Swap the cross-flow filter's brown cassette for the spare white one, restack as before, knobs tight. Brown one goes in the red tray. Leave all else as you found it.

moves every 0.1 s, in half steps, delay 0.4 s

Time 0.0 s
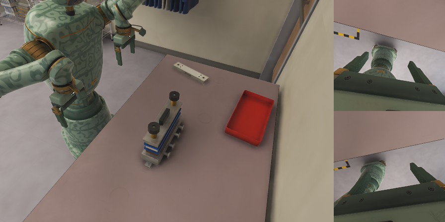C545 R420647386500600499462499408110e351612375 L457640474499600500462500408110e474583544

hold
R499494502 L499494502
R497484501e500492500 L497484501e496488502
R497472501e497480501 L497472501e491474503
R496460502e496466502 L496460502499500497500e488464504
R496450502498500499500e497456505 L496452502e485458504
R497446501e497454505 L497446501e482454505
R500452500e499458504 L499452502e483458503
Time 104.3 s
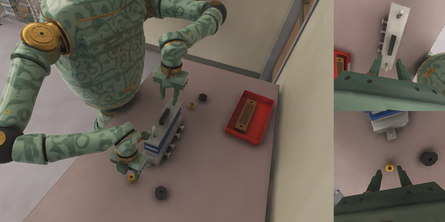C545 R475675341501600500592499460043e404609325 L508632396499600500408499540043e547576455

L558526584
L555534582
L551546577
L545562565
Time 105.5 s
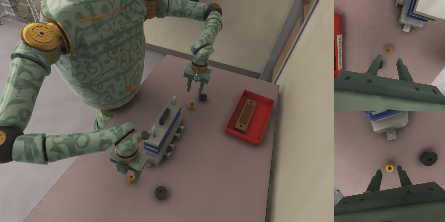C545 R475675341501600500592499460043e404609325 L538662439499600501408499540043e557596507

hold
L500498500
hold
hold
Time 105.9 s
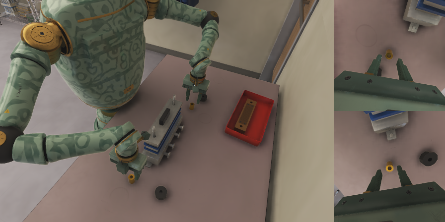C545 R475675341501600500592499460043e404609325 L538675439500600501408499540043e555605507

hold
hold
L501500498
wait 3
R500508500 L497508501
R500518500 L497518501
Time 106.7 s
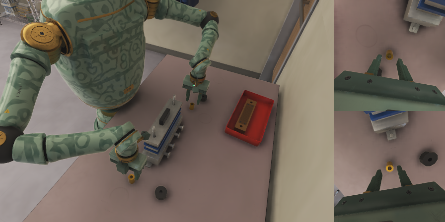C545 R475675341501600500592499460043e404609325 L538675439500600501408499540043e555605507

R500530500500498500500 L498532499
R500538500 L498540499
R500534500 L497534501
R498524499 L499522502
R500510500 L499510502
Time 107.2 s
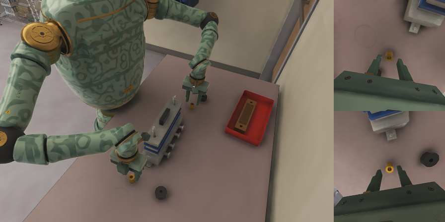C545 R475677341501600500592499460043e404610326 L538677439500600501408499540043e554606506

hold
L500500500
R500498500500500500460 L500500500500498500460
R500500500500500500460 L500500500500498500460
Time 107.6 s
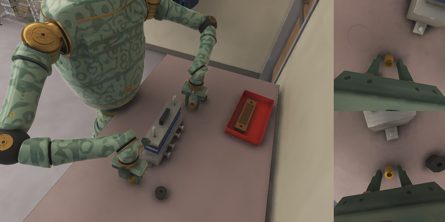C545 R475684341500600500592500461043e405614327 L538685439500600501408499540043e553610506

R500500500500500500479 L500498500500500500469
hold
R498496499 L500496500
R498486499 L500484500
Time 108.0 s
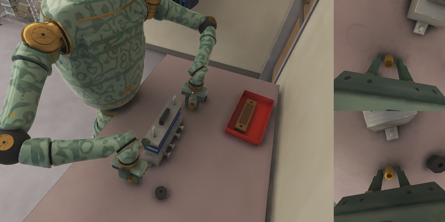C545 R475684341500600500592500461022e405614327 L538685439500600501408499539031e553610506

R499468502 L500468500
R501438503 L494440498
R503414502 L490416493
R504402508 L484406484
R509398516 L475404476
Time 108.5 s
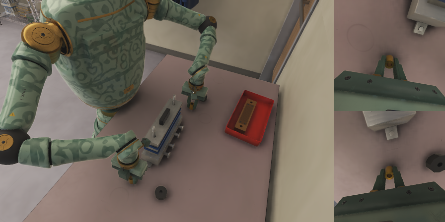C545 R475683341500600500592500461021e404613327 L538684438500600501408499539021e553609506

R516402526 L465408466
R524406539 L459414457
R534416553 L452424450
R542426563 L448430445
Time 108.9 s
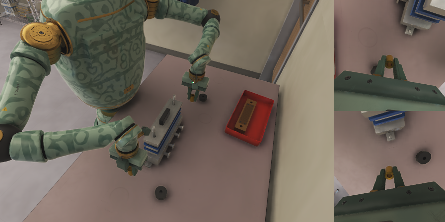C545 R476666341501600500592499461021e404605324 L536667436500600500408500539021e556601505

R546438571 L444436440
R548448572 L444442440
R543464564 L450456449e485470431
R534480553 L461474461
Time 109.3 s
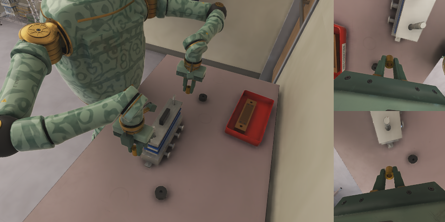C545 R481646349500600500592499461021e413596322 L528649427500600500408499539021e558589492

R521502534 L477498477
R509518516e514520507 L488514489
R503516507 L495512497
L498504499
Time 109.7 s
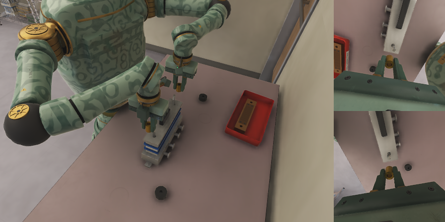C545 R491635364500600499592500461021e430588325 L516636414499600501408499539021e555579474

hold
hold
hold
hold
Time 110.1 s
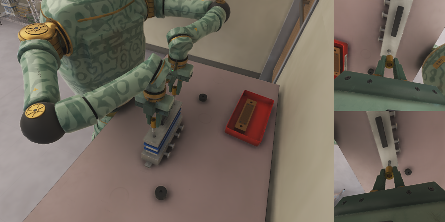C545 R494637369500600500592500461021e435590327 L513637411499600500408499539021e554580470

R498498499
R498500499
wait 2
R500498500
hold
R499502502500498500500 L499502502
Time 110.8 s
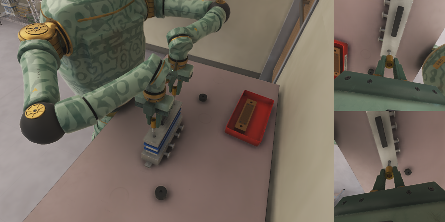C545 R494637369500600500592500461021e435590327 L513637411499600500408499539021e554580470

R499508502 L499510502498498499500
R499512502500498500500 L500514500
R499512502 L500514500500498500500
R499510502 L499510502
L499504502
hold
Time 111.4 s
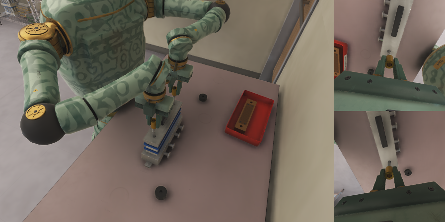C545 R494638369500600500592500462021e435591327 L512639411499600500408499538021e554582470

hold
R500508500500498500500 L500508500
R500516500 L500518500500498500500
R499520502500498500500 L500522500
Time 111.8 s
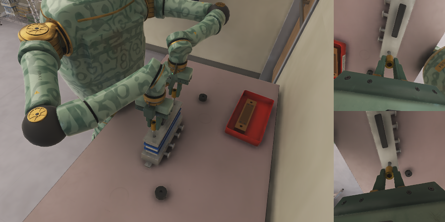C545 R494640369500600500593500462021e434592327 L513641411499600500407499538021e554583470

R499520502 L499520502
R499518502 L499516502
R499512502 L500512500
R500506500 L500506500
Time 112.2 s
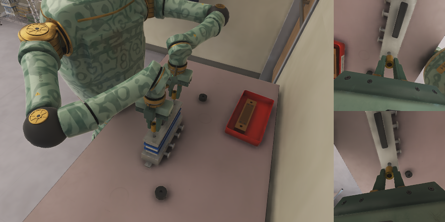C545 R494643369500600500593500463021e434594327 L513644411499600500407499537021e554585470

L499502502
hold
hold
R499512502500498500500 L499510502499498497500
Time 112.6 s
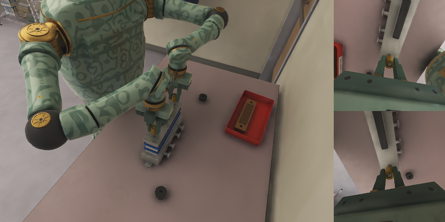C545 R494646369500600500593500463021e434596327 L513647411499600500407499537021e554587470

R498524503500496500500 L497524501499496497500
R497524501 L498526499
R497520501 L500518500
R500510500 L499510502
hold
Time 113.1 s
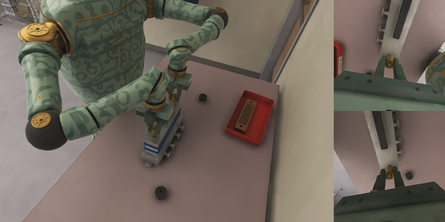C545 R494648369500600500593500464021e434597327 L513648411500600500407500536021e554588470

hold
R499502502500500500522 L499502502502500501522
hold
L500502500
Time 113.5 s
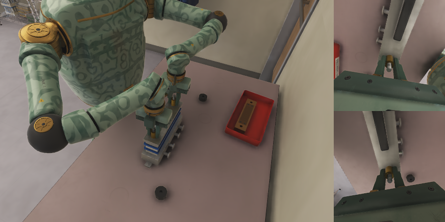C545 R494652369500600500594500465021e433600328 L513653411500600500406500535021e554591470

hold
R500496500 L500496500
R500484500 L500486500
R500466500 L499472502
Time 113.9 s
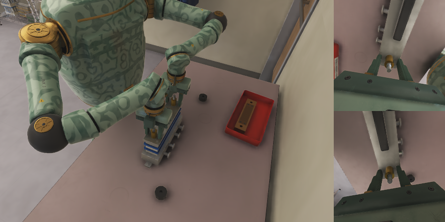C545 R494652369500600500594500465043e433601328 L513653411500600500406499535043e554591470

R499442502 L499450502e503468502
R500428500 L499432502e503456502
R501436491500498500500 L503434507
R503462478500498500519 L510452514500502500519
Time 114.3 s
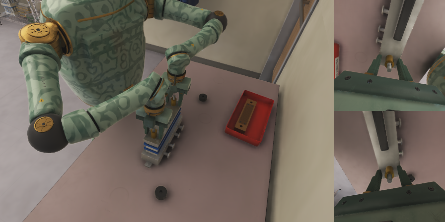C545 R494650369500600500594500465043e434598327 L513651411500600500406500535043e554589470

R509498455500496500500 L525484527500504500500
R514530434500492500500e478536497 L538516541500506500500
R517548419499492502500e477550498 L548534553500508500500
R517556412499492502500 L554542562500510500500
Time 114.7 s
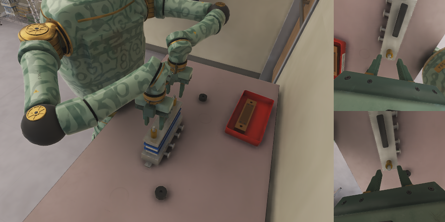C545 R494637367501600500594499466049e434589326 L513638412500600500407500536043e555580472

R517558412498490499500 L557546566501512498500
R516560414498490499500 L557546566501512498500
R513568421498492499500 L558546564502510501500
R511578435498494499500 L558544564502510501500
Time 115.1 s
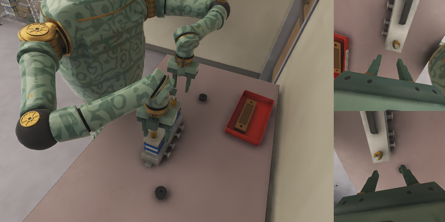C545 R497643352499600500596501471062e429598326 L522642422500600500409500540052e558586487

R510588451498494499500 L558544564501510498500
R507588468 L558546564501510498500
R503568485 L556548563500510500500
R501544496 L553552561500510500500
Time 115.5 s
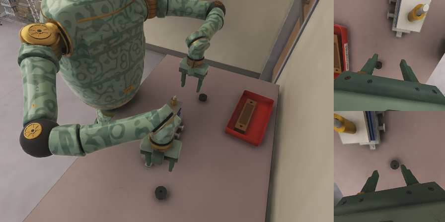C545 R500658335499600500597501477062e428608328 L535652436499600500412499548062e557593507

R500520500 L542560548
L531566533498504499500
R500500500 L516554516498504499500
L505534506
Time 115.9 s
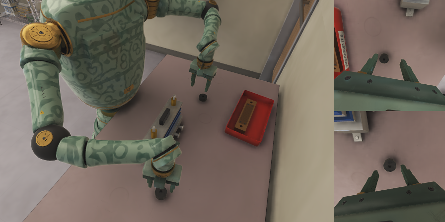C545 R502673329499600500598501479062e429614331 L547661448500600501416499554062e554596519

L500516500
hold
hold
hold
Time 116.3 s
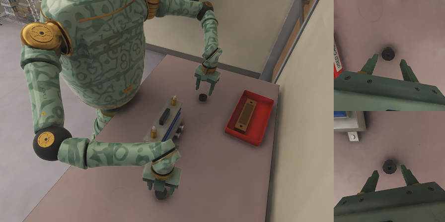C545 R502676328500600500598500479062e429616331 L554675457500600500418500558062e550601526

R500508500 L500506500
R500516500500498500500 L500514500
R500528500 L499526497502498501500
R500536500 L501534496
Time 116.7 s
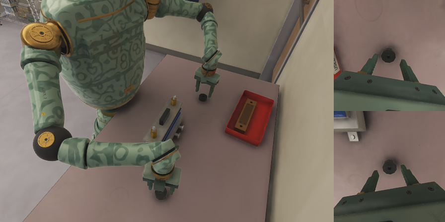C545 R502676329500600500598500479062e429616332 L554677457500600500418500558062e550602525

R498532499500498500500 L501532498
R501520498 L500520500
R500510500 L500508500
hold
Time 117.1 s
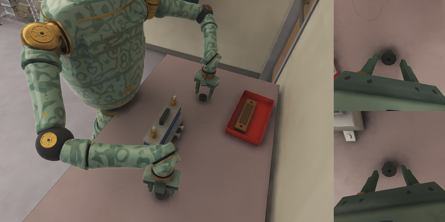C545 R502682328500600500598500480062e430618333 L554682456500600501418499557062e550604523

hold
R498498499500500500460 L497500501500498500460
R499498502500500500460 L499500502500498500460
R499498502500500500460 L499500502500500500460
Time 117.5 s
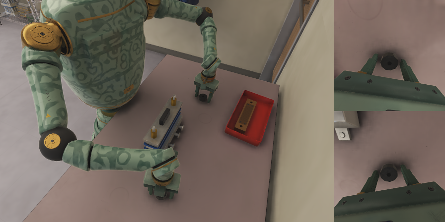C545 R502685328500600500598500481062e430620334 L554685456500600501418499557062e550606523

R500500500500500500490 L500498500501500498490
R500496500500500500490 L500496500501500498490
R500486500498500499490 L500484500500502500490
R499468502499502497500 L498468499
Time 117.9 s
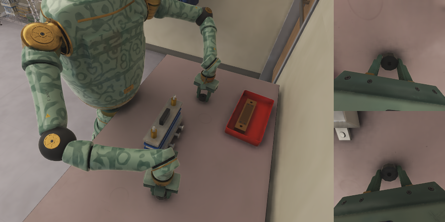C545 R502685328500600500598500481042e430620334 L554685456500600501418499557041e550606523

R498442506501504498500 L493442495500502500500
R498420511502504501500 L486420488500504500500
R495408521502506501500 L475410476500506500500
R493406532500506500500 L465412463500506500500
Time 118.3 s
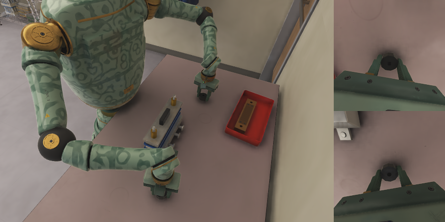C545 R502683328500600499598499481042e430619334 L554683456500600501418499557041e550605523

R490408542499506502500 L454422451500506500500
R488412553501506503500 L447434444
R487420561502506501500 L443442439502504501500
R485426570502506501500 L439442436502506501500
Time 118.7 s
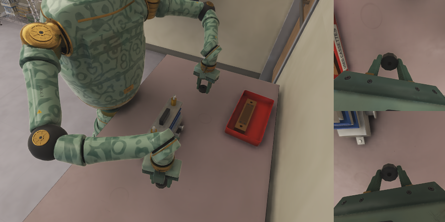C545 R501665332501600500597499477042e428612330 L550666452501600501420500560041e552599523

R484434576502506501500 L439444436500506500500
R483436581502506501500 L441446437499504502500
R483440581502504501500 L439444436499504502500
R484450576502504501500 L441444437498506499500
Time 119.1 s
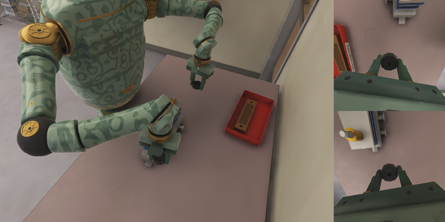C545 R499647344501600499596499472042e428602326 L539652439500600501422499562041e556594510

R486480563502506501500 L441448437
R490508546502506501500 L443456441499504502500
R495524525 L454482451499506502500
R498526511500502500500 L466510464
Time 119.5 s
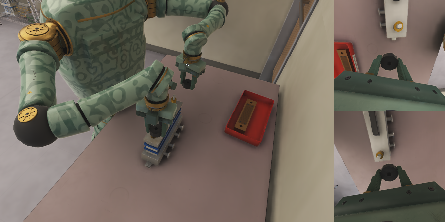C545 R495633362501600499595499468042e433589326 L524638423500600501425500566041e558583485

R499516504 L482526480499504502500
L493528493
L497516501
L499504502
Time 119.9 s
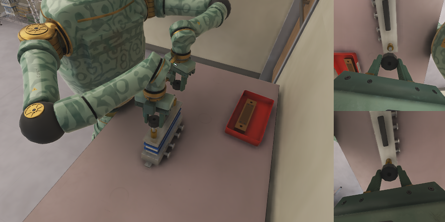C545 R494637368500600500594500465042e435590327 L514634412500600501427499568041e554579471

hold
hold
R497506501 L500506500500498500500
R497514501 L500512500e500516500
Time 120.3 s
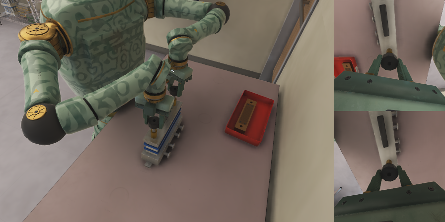C545 R494637369500600500594500465042e435591327 L513638411499600500428499569041e554582470

R498516499 L499514502
R500512500 L499512502
R499506502
hold
L500500500
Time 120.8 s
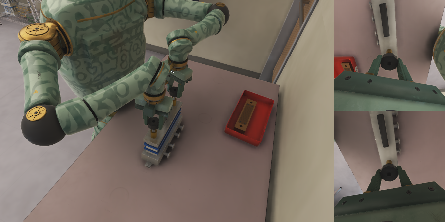C545 R494639369500600499594500465042e434592327 L513640411499600501427499568041e554584470

hold
R500500500
R500506500500498500500 L499504502498498499500
R500510500 L499510502
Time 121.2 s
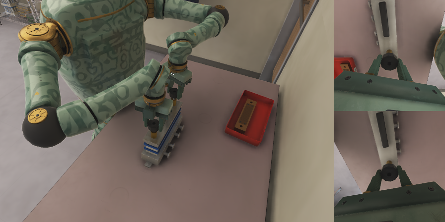C545 R494641369500600500594500465042e434593327 L513641411499600500427499568041e554585470

R499512502 L500514500500498500500
R499512502 L500512500500500500500
R500508500500516500500e497510501 L500508500500516500500
R500506500501538498500 L500506500500538500500
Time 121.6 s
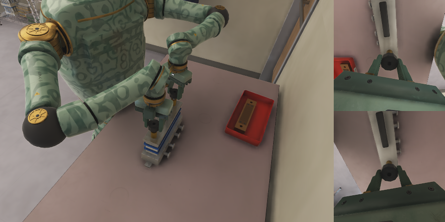C545 R494642368500600500594500466042e434594327 L513642411500600500426500568041e554586470

R500506500501568498500 L500506500500568500500
R500506500501594498500 L500506500500592500500e497538501
R500506500500604500500 L500506500500604500500
R500506500500606500500 L500506500500606500500
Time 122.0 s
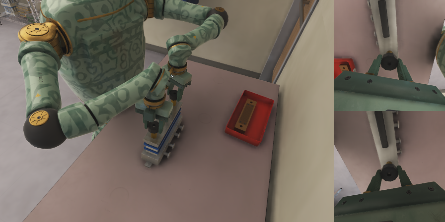C545 R494643369500600500592500462042e434595327 L513644411499600500429499571041e554588470

R500506500500606500500 L500506500500608500500
R502506501500606500500e500482500 L500506500500608500500e490544500
R502506501500608500500 L500506500500608500500
R502506501500608500500 L500506500500606500500
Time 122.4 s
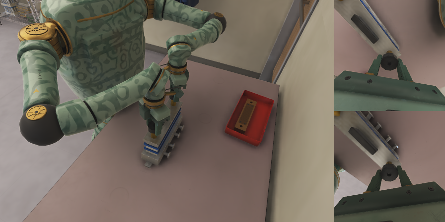C545 R493643369500600500552500415042e434590326 L513644411500600500484500599041e554594470

R500506500500606500500 L500506500500606500500e486542495
R500506500500606500500 L500506500500608500500
R500506500500608500500 L500506500500608500500
R500506500500604500500 L500506500500604500500
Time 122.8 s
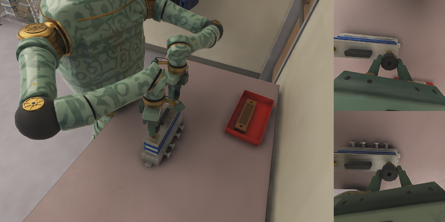C545 R493644369500600500475500403042e434585326 L513644411500600500560500580041e552601470

R500506500500580500500 L500506500500580500500e493518500
R500506500500554500500 L500506500501554498500
R500506500500528500500 L500506500501528498500
hold
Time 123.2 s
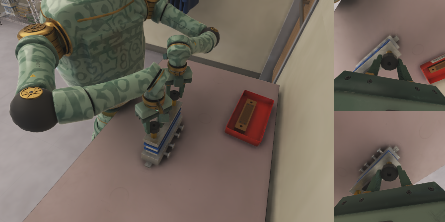C545 R494644369500600500409501459042e435577327 L513644411500600500600500503041e549610469

hold
R500506500500500500511 L500506500500502500512
hold
L500504500501500498500
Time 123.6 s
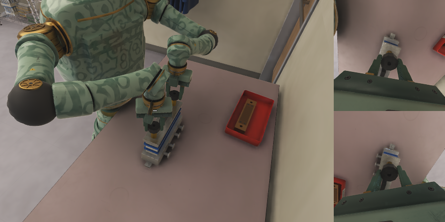C545 R494644369501600500400501491042e435575327 L513644411500600500595500470041e549611469

hold
R499498502500496500500 L499498502500496500500
R499498502500478500500e498512499 L499500502500476500500
R500498500500452500500 L500500500500452500500
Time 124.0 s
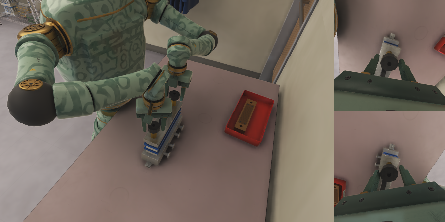C545 R494645369500600500400500492053e435575327 L513645411499600500595501469053e549611469

R500500500500424500500 L500498500500424500500
R499500502500402500500 L499500502500402500500
R500498500498392499500 L500498500498392499500
R498500499498390499500 L500498500498390499500e513464502
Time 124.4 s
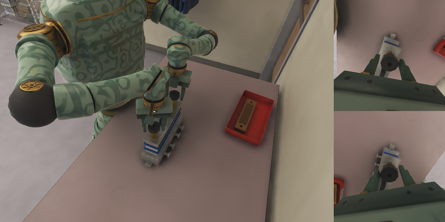C545 R494644369500600500401500485053e435576327 L513645411500600501597501477053e549610469

R498500499500390500500 L497498501500390500500
R500498500500392500500 L497500501500392500500
R500498500500392500500e497532501 L500498500500392500500e506468502
R499500502500390500500 L499498502499392502500
